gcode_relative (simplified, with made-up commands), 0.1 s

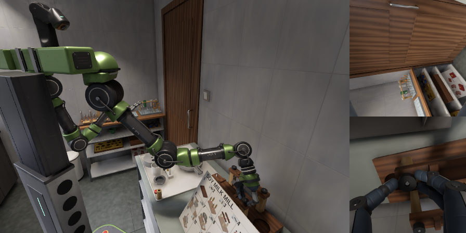R 272 -812 173, 1 1 -100, 68 73 1, 27, tips 0 -24 144, 12 19 146, -12 22 146. L 598 58 341, 90 -28 -33, -30 14 -94, 126, tips 0 103 127, 12 -102 129, -12 -102 129. Base. Camera -381 -787 805, 83 43 -36, 46 -89 -1

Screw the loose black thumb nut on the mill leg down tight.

T1 G91 G1 X0.5 Y0.0 Z-0.2 A-0.1 B-0.1 C11.0 S31.8
T1 M100 (thumb) 0.0 -0.6 1.0
T1 M100 (index) 0.0 1.9 0.0
